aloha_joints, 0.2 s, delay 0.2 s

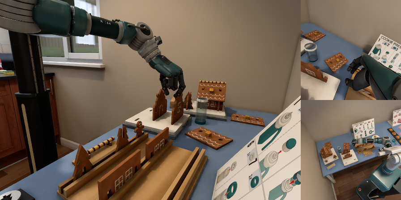R joints 56 47 -73 95 33 -62 82, 625 -177 183, 8 21 -98, 92 -38 -1, 21, tips 15 29 125, 23 65 125, 6 64 125, -10 40 66, -21 39 59. Torso joints 845. Base. Camera 622 -772 308, -12 96 -25, 99 13 2
[0.985, 0.818, -1.267, 1.650, 0.583, -1.083, 1.437, 0.22, 0.015, 0.029, 0.125, 0.023, 0.065, 0.125, 0.006, 0.064, 0.125, -0.010, 0.040, 0.066, -0.021, 0.039, 0.059, 0.845, 0.000, 0.000, 0.000]

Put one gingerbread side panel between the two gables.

[0.924, 0.938, -1.294, 1.588, 0.565, -1.045, 1.316, 0.22, 0.015, 0.028, 0.125, 0.023, 0.064, 0.126, 0.006, 0.064, 0.125, -0.010, 0.040, 0.065, -0.021, 0.039, 0.059, 0.845, 0.000, 0.000, 0.000]
